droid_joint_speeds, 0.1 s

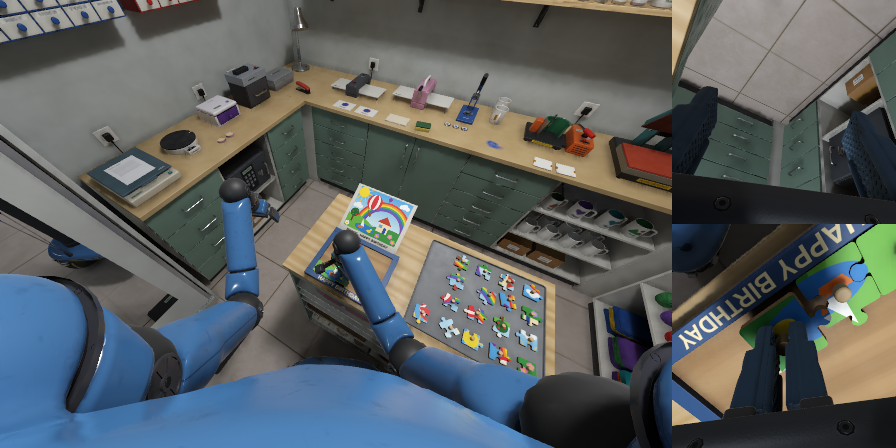R joints -32 11 97 0 -109 82, 433 9 62, 0 0 -100, 76 65 0, 10. L joints 14 20 102 5 -103 -14, 590 325 168, 35 -1 -94, 3 100 0, 94. Torso joints 765. Base. Camera 103 8 822, 59 6 -80, 9 -100 0

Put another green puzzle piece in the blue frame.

[-0.01, -0.01, -0.05, 0.00, 0.06, 0.00, 1.00, 0.01, 0.00, 0.00, 0.01, 0.00, -0.01, 0.00, 0.000, 0.000, 0.000, 0.00]
